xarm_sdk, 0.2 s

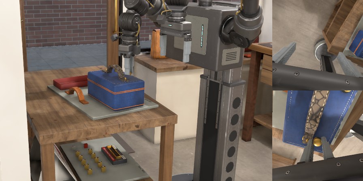R 477 0 161, 0 0 -100, -88 -48 0, 21. L 505 311 292, 0 0 -100, 0 -100 0, 110. Base. Camera 1415 1322 586, -57 -77 -30, -81 59 2
right.set_servo_cartesian([476.9, -0.2, 161.2, -179.8, 0.0, -61.2])
right.set_gripper_position(164)
left.set_servo_cartesian([505.0, 310.6, 291.6, 180.0, 0.0, 0.0])
left.set_gripper_position(850)
base.move(0.0, 0.0, 0.0)

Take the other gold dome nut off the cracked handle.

right.set_servo_cartesian([463.2, -6.8, 155.0, -180.3, 0.0, -88.7])
right.set_gripper_position(88)
left.set_servo_cartesian([505.0, 310.8, 291.5, 180.0, 0.0, 0.0])
